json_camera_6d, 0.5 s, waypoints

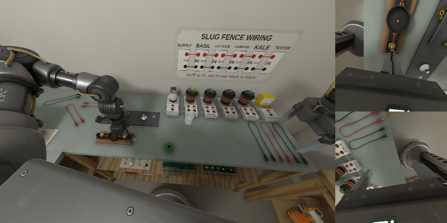R 436 76 391, 0 66 75, -18 74 -65, 110. L -228 114 611, 0 66 75, 8 -75 66, 6. Base. Camera 614, 0 -66 -75
{"right": {"position": [0.436, 0.076, 0.391], "rotation": [0.984, 0.136, -0.114, -0.177, 0.737, -0.652], "gripper": 0.110}, "left": {"position": [-0.228, 0.114, 0.611], "rotation": [-0.997, -0.062, 0.054, 0.082, -0.748, 0.658], "gripper": 0.006}, "base": [0.000, 0.000, 0.000]}

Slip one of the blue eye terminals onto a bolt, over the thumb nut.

{"right": {"position": [0.436, 0.076, 0.391], "rotation": [0.984, 0.135, -0.114, -0.177, 0.737, -0.652], "gripper": 0.110}, "left": {"position": [-0.229, 0.117, 0.613], "rotation": [-0.997, -0.054, 0.047, 0.072, -0.748, 0.660], "gripper": 0.000}, "base": [0.000, 0.000, 0.000]}
